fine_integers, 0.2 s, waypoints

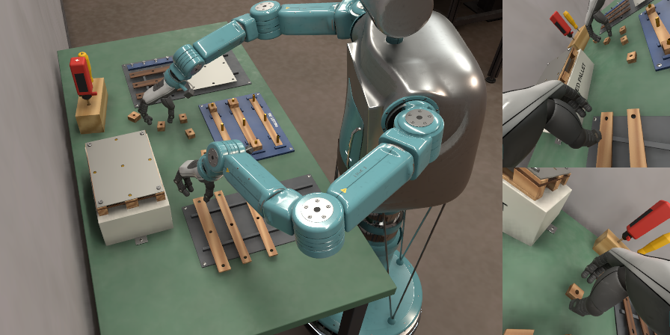R 671 -195 33, 0 0 -100, 100 0 0, 45, tips 15 16 125, 21 76 125, 4 77 126. L 543 143 65, 0 0 -100, -82 57 0, 38, tips 15 -20 124, 21 -73 126, 4 -73 125. Base. Camera 447 1015 1016, -3 -71 -70, -100 4 0
67117,-19549,3276,22193,22224,18,4509,1537,1641,12481,2129,7640,12544,399,7660,12580,54265,14327,6549,-14538,27809,24,3768,1472,-2047,12397,2119,-7345,12573,378,-7286,12538,0,0,0

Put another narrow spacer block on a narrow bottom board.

67118,-19549,1776,22192,22222,22,3284,1537,2341,12481,2129,7140,12544,399,7060,12580,54456,14118,7149,-14173,27997,23,4698,1472,-1547,12497,2119,-7745,12573,378,-7786,12538,15,4,3
